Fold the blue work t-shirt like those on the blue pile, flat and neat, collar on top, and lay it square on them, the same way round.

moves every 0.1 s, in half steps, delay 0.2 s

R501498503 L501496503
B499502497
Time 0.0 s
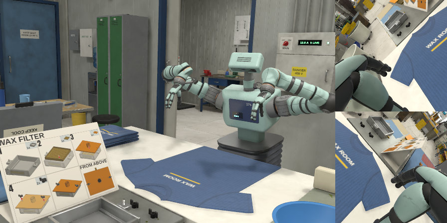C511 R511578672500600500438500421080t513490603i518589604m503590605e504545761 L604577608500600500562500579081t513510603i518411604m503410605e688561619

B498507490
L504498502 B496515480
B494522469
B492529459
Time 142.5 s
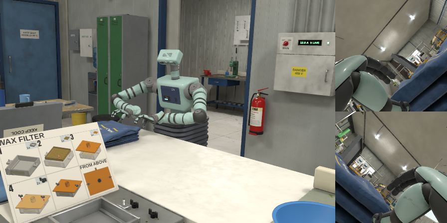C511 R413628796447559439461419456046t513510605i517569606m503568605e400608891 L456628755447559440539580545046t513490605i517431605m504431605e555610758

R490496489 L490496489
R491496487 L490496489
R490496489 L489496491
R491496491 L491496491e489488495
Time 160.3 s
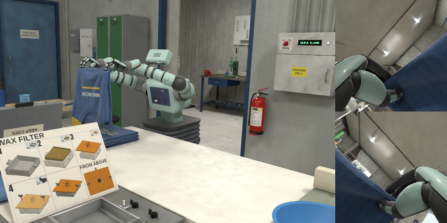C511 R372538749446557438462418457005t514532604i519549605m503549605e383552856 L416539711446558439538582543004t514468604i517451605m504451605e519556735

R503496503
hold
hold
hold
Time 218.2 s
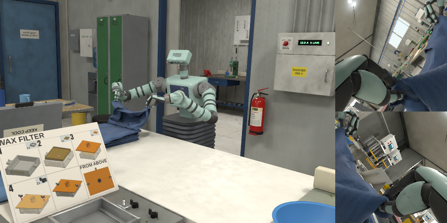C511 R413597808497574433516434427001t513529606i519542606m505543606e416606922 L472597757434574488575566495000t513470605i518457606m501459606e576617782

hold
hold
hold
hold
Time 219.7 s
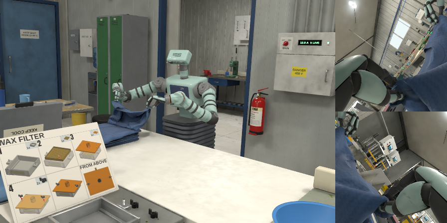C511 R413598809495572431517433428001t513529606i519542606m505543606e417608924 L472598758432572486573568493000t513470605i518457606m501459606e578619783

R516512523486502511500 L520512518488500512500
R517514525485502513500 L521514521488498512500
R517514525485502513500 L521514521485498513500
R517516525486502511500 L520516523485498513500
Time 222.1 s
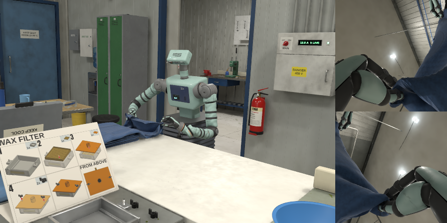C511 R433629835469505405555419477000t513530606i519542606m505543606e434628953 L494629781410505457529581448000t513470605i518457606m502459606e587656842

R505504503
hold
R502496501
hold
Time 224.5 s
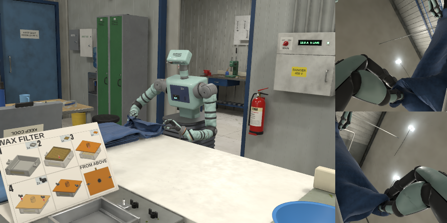C511 R436632839469496405560422483000t513530606i519542606m505543606e436630954 L498632785410496457524578443000t513470605i518457606m502460606e586656846

R515506516491500509500 L517508516491500509500
R515506516490500508500 L516508514490500508500
R513508515490500508500 L514508513490500508500
R512508512490498508500 L511508514490500508500
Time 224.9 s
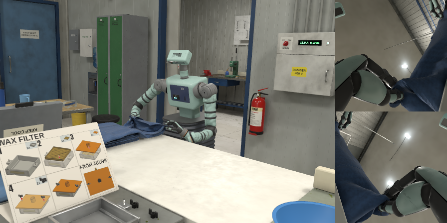C511 R440634842469487406565425489000t513530606i519542606m505543606e438631955 L501635789410487457519575437000t513470605i518457606m502460606e586656850

R512506512490498508500 L511506514491500509500
R512506512491500509500 L512506512491500509500
R512506512491500509500 L511508509490502508500
R511506509491500509500 L511506509490502508500
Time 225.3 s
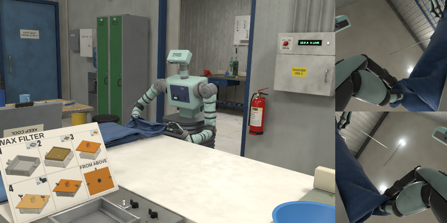C511 R442636845471478407570428495000t513530606i519542606m505543606e440633955 L503636792412478458514572432000t513470605i518457606m502460606e585656852

R509506509490500507500 L509506509491500509500
R507506508490500507500 L507504508492500507500
R506504505492500507500 L506502507493500506500
R505502504495500506500 L505502504494500504500
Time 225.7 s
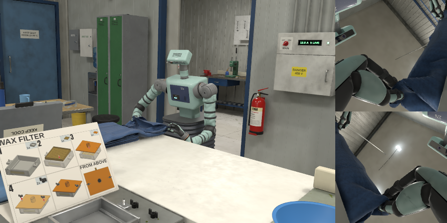C511 R444638848473469409574433501000t513530606i519542606m505543606e442635954 L505638794413469461509567426000t513470605i518457606m502460606e584656852

R503500503497500503500 L503502503497500503500e489502499
R502498501 Le488500501
hold
L502496501
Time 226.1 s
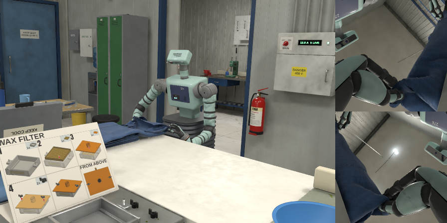C511 R445639848473465410576435502000t513530606i519542606m505543606e442636953 L506639794414466462508565424000t513470605i518457606m502460606e583656853

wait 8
R502496501499500502500
hold
hold
hold
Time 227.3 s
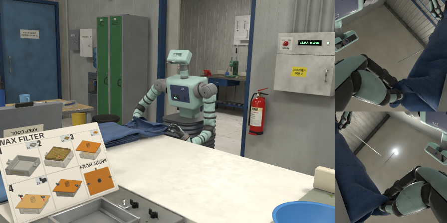C511 R445639848473465410576435503000t513530606i519542606m505543606e443636953 L506639794414466462508565424000t513470605i518457606m502460606e583656853

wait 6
Rt501518493i498489495m499495497 Lt501483493i498510495m502504497
Rt500507497i499502500m499503499 Lt500494497i499498500m502496499
Rt500499499i499507500m499508499 Lt500501499i500494499m501490500
Rt500498499i499508499m499508499 Lt500502500i501493500m501491500
Rt500497500i500507499m499506500 Lt500503500i501494499m501493500
Ri500503500m499502500 Li500497500m500497500
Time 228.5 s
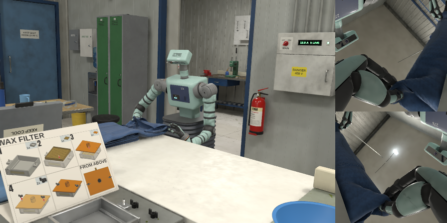C511 R445639848473465410576435503003t513530605i518546606m504546605e443636953 L506639794414466462508565424003t513470604i517454606m503455605e583656853

Rt500499500 Lt500501500m500499500
Rt500497500i500502500m500502500 Lt500503500i500498500m500498500
Rt500495500i500504500m500504500 Lt500504500i500496500m500496500
R501498503 L503498499t500504500
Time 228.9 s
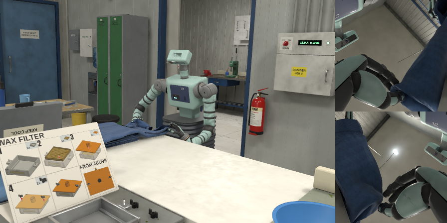C511 R445639848473465410576436503011t513528604i518552605m503551605e443636953 L506639794414466462508565424012t513473604i518448605m503448605e583656853

hold
Rt500498500i500502500m500502500 Lt500502500i500498500m500498500
R500496504t500496500i500504500m500505500 L504496500t500504500i500496500m500496500
R497496505 L507496499t500504500i500496500e496502500
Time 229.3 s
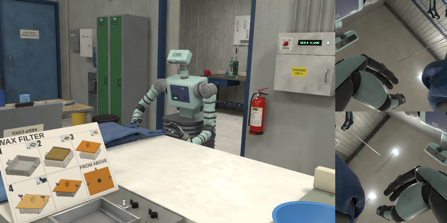C511 R444639848473465410576436503019t513523605i518555605m503555605e443636953 L506639794414466462508565424019t513477604i518445605m504445605e583656853

Re520514505 L507498499e493502501
Re545532507
Re556536504 L502496501
Rt500499500i500501500e557534500 Lt500502500i500499500m500499500
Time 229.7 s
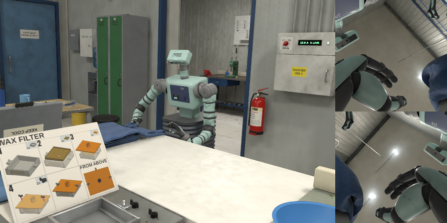C511 R444639849474465410576435503027t513520605i518559605m503560605e444637954 L507639794414466462508565424027t513480604i518441605m503441605e583656853

R499496506t500496500i500504500m500503500 L508498497t500504500i500496500m500496500
R493498515 L514498493e494502499
R489498519 L519498491e485502504
R485496522 L525498489e482500505
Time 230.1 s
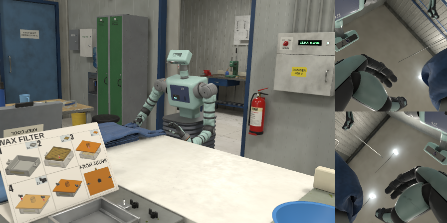C511 R444639849474465410576436503029t512519605i518561605m503561605e454643955 L507639793414466462508565424030t513482604i518439605m503439605e583656853

R485496522e503496512 L526496488499500502500e480500504
R488496521e504496511 L523496489e479500502
R491494516503502497500 L516494490503500499500e490500502
R490488508504502495500 L510488492506498496500e506500501
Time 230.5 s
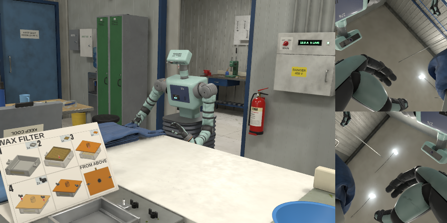C511 R440639854473465410576435503034t512516604i518563605m503563605e454642958 L512639791414466462507565424035t512484604i518437605m503437605e579656854

R489484506508502493500 L509484491508498493500e515500500
R486478507509502489500 L508480488511498490500e521500498
R482474510512502488500 L509474484514498489500e528498497
R478472510516502485500 L511472481517496488500e525498498
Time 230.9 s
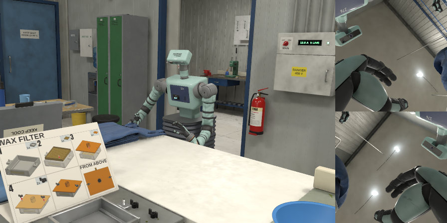C511 R438637856471470409574433499034t512516604i518563605m503563605e454640961 L514637789413470460510567427035t512484604i518437605m503437605e580656854

R475468511519504482500 L510468478520496485500e522498499
R472464509520504481500 L511464476524496482500
R472462509522504477500 L509462476526496481500
R472460507524506476500 L507460475527496479500e542494480
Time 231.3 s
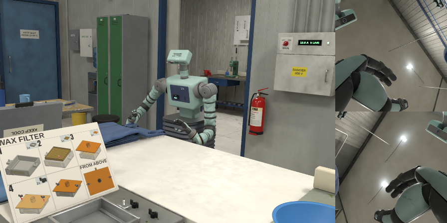C511 R432632858467484407566425489034t512516604i518563605m503563605e451635968 L516632784412485455519575436035t512484604i518437605m503437605e586656854

R479460502524506476500 L504460478527494479500e562488467
R484462497524506476500 L499464482527494479500e564484461
R487464490524508476500 L494466484527492479500e555482457
R491468487524510476500 L491468485527488479500e554478450
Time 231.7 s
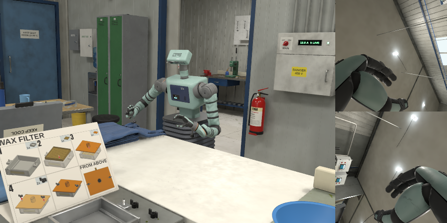C511 R426625859463508408551418473034t512516604i518563605m503563605e448626975 L517625778413509452534582453035t512484604i518437605m503437605e595654849

R492468483524512476500 L487470485527488479500e561468435
R491470481524514476500 L484470486527488479500e560458422
R491470481522514475500 L484468488526488481500e532464426
R489472480522512475500 L483468490526488481500e485492447
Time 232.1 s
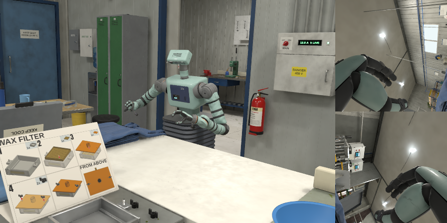C511 R423619856460532414532417454034t512516605i518563605m503563605e448625975 L515619775420533450550583474035t512484604i518437605m503437605e609649837

R489474480524512476500 L482470487526486481500e449512459
R488476479525514479500 L481474485527484479500e437510456
R489474480523514478500 L482474487529486480500e442498445
R491474481524514476500 L484474488529486480500e449486435
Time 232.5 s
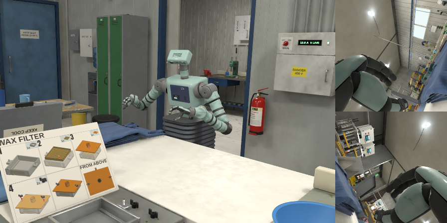C511 R420613851461557427509424436035t512516605i518563605m503563605e446635962 L510613772433557453565576498035t512484604i518437605m503437605e604646822

R495476482524514476500 L484476491529486480500e454476428
R496476485524514476500 L485476495527486479500e457464425
R497476488524512476500 L486474498527488479500e463454423
R500476491524512476500 L488474501527488479500e466446425
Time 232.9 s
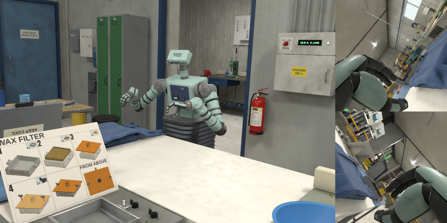C511 R419609847466573441491435424035t512516605i518563605m503563605e438633952 L507610769446573459574565518035t512484604i518437605m503437605e596643811

R503476493524516476500 L489476506527484479500e466442429
R507476494523518478500 L490476508526482481500e467438434
R511476494523518480500 L492476512526482481500e469434437
R517476492522520477500 L492478516524482480500e471428443
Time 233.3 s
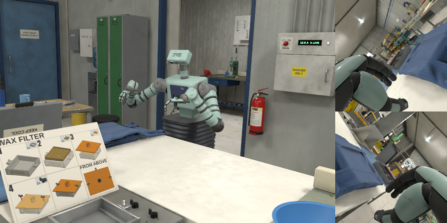C511 R419605845476588459472453416035t512516605i518563605m503563605e425621941 L504605769462588471580547538035t512484604i518437605m503437605e589632794

R521476492522520477500 L492478518524480480500
R523478493521518479500 L490478522524480480500
R525480494521518479500 L491478524524482482500
R527480495520516481500 L494480523523484484500
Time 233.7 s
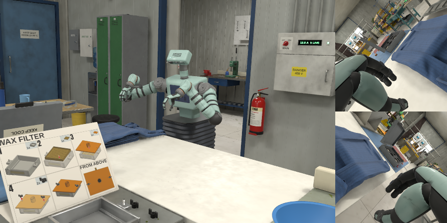C511 R422601844487597478454474415035t512516605i518563605m503563605e416605931 L502601773479596484579526556035t513484604i518437605m503437605e583615781

R526482496516514483500 L494482523521486488500
R523484497514514484500 L496484522518486489500
R521486498513512486500e497464472 L497486521516488490500
R518488499509510489500 L498488519513492491500
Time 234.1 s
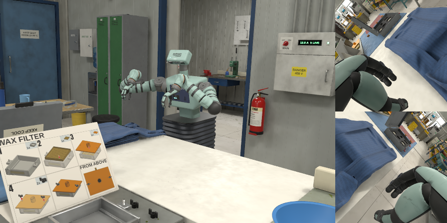C511 R428598843499600493441494420035t512516605i518563605m503563605e412590923 L501598778493600498572506569035t513484604i518437605m503437605e579597774

R515490500509506491500 L497490516510494493500
R513492501507504494500 L499492511507494494500
R508494502503504497500 L501494507
hold
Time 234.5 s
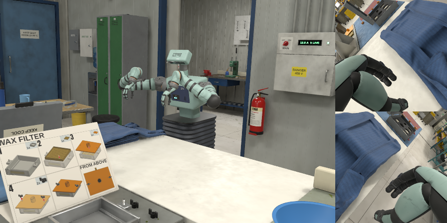C511 R432596842508600502435507425035t512516605i518563605m503563605e411581919 L500596782501600509567493574035t513484604i518437605m503437605e577585772

hold
R497500501498496499500t500499500i500501500m501501500 L500500500499504502500t500501500i500499500m500499500e493522501
R494504499497492501500t500497500i500502500m501503500 L499502497498508504500t500503500i500498500m500498500
R492508498495488502500i500502500 L496506494497512505500m500498500
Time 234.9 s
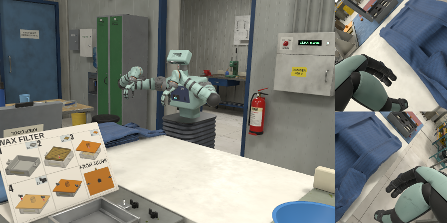C511 R433596842509600503434508426035t512516605i518563605m503563605e411580918 L500596783502600509566492575035t513484604i518437605m503437605e577584772

R491508496492484503500 L495510491495516506500
R487512494491478505500 L494514489493520506500
R485516493490476507500 L491516485492524507500
R484520492490474507500e517574501 L490520484493526510500e484584526
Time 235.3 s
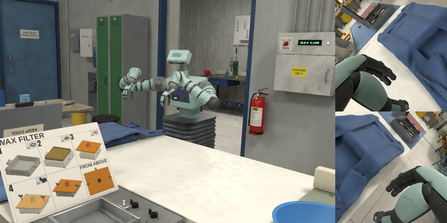C511 R431598841508600500441505420039t512513604i518565605m504566605e411587920 L499597781499600507573496569039t512487604i518435605m503435606e576592773

R483522490490472507500 L490522484493528510500
R484524488488470508500 L490524484491528509500
R485524489488470508500 L491524485491528511500
R487524490490472508500 L491524485491530511500
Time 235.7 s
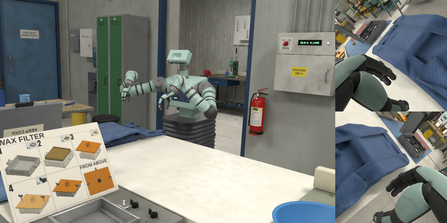C511 R426603839503600493461495408040t512513604i518565605m504566605e416605921 L496603776492600503586505550040t512487604i518435605m503435606e573612779

R488524488488472508500 L491524485491530509500e481558537
R487526485488472508500 L491526485491528511500
R487526485488470508500e529550489 L490526484491528511500
R489526486489470506500e527544488 L490526484493528510500
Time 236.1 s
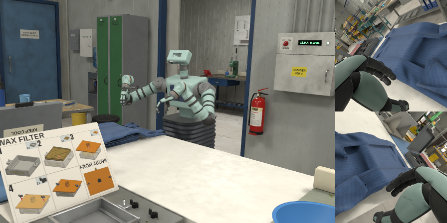C511 R423608836501599485480486403040t512513604i518565605m504566605e420614921 L494608773485599500594514532040t512487604i518435605m503435606e571622785

R490526484490470502500e526534488 L489526486495528511500
R490526482489470499500 L488526488497530512500
R490526482487472499500 L487526490499530511500
R493528481487472499500 L486528491501530512500
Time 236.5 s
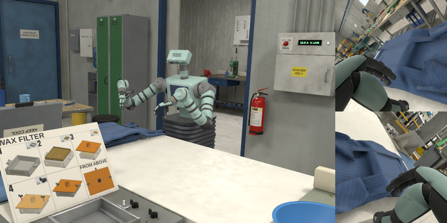C511 R420615832502597478503478403040t512513604i518565605m504566605e426624919 L491615769477597499597523511040t512487604i518435605m503435606e568630792

R494528480490470498500 L484528492501530512500
R497528479490470498500 L481528493499530511500e471506511
R497528477487472499500 L481528493499528511500
R497528477488472497500 L480526495502526510500
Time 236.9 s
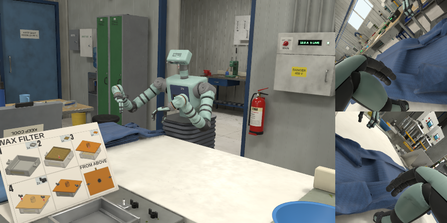C511 R418621827510595471524469408040t512513604i518565605m504566605e429628916 L487621767469595506594532488040t512487604i518435605m503435606e565633795

R498526479490474498500 L481524498502526510500
R501522483492478498500 L486522498500522509500
R502516486494482499500 L487518499499518506500
R501510489496488500500 L491512500500512504500
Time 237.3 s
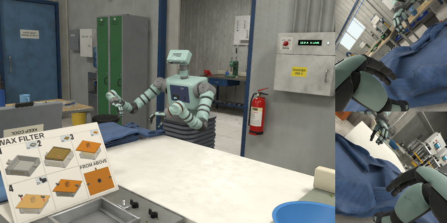C511 R418628821519592466542461418040t512513604i518565605m504566605e432629910 L482628766464592515587539469040t512487604i518435605m503435606e560633796

R502508492497492501500 L495506502500508504500
R503502497497494501500 L497502501499504502500
R502498501
hold
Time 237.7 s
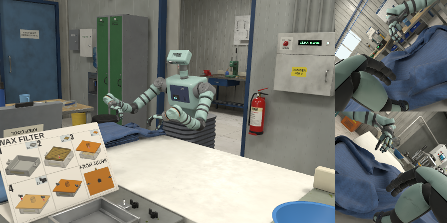C511 R418632818524591465550458424040t512513604i518565605m504566605e432628906 L480632766462590519581543460040t512487604i518435605m503435606e557632796

hold
R503496499502502501500t500498500i500503500m500502500 L501496503499502497500t500502500i500498500m500498500
R505496498504502502500t500497500m500503500 L499496506497502497500
R509498495505502503500i500503500 L498498510496502494500t500501500
R510498493506502505500 L497498512495502491500
